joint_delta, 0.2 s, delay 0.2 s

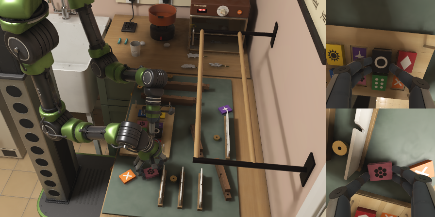R joints 21 -6 120 27 -85 139, 451 -308 27, 0 0 -100, -90 -43 0, 47, tips 0 -32 145, 12 32 146, -12 32 147. L joints -38 14 101 29 -89 134, 439 -124 49, 0 4 -100, 0 -100 -4, 35, tips 0 26 145, 12 -26 146, -12 -26 146. Torso joints 660. Base. Camera 575 -1070 1091, -7 72 -69, 99 11 1

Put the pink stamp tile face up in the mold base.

R500500500500500500485t500515496i500487497m500486497 L495530456491469518485t500486496i500513496m500512497 B500500500
